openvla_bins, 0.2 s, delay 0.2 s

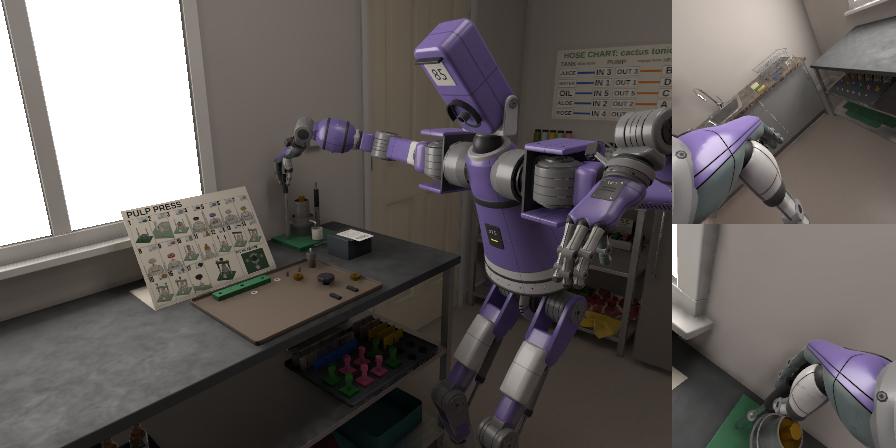R -190 -158 1795, 3 96 29, -73 -18 66, 12, tips 14 33 124, 24 61 126, 6 59 125, -10 43 56. L 380 65 737, 3 96 29, 84 -19 52, 96, tips 15 12 123, 21 -106 124, 4 -106 125, -13 -107 122. Base. Camera 611, -3 -96 -29

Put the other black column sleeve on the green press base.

129 148 134 128 128 128 0 128 128 128 128 128 128 128 128 128 128 128 128 128 128 128 128 128 128 255 128 128 128 128 128 128 128 128 128 128 128 128 128 128 128
